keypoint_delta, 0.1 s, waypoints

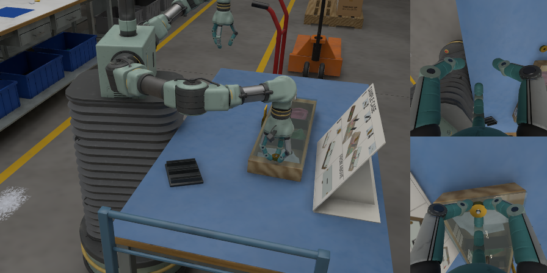R 244 757 1213, 0 100 0, -56 0 83, 22, tips 0 -19 145, 16 8 145, -17 10 145. L 86 602 1929, 0 100 0, 98 0 18, 55, tips 0 36 146, 31 -17 147, -31 -17 146. Base. Camera 831, 1 49 87, 100 -1 0

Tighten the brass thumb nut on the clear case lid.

R501498500464501511535501490t500522488i469488479m528482479 L500500501504500500496500498t500500500i501499499m500500500 B500500500
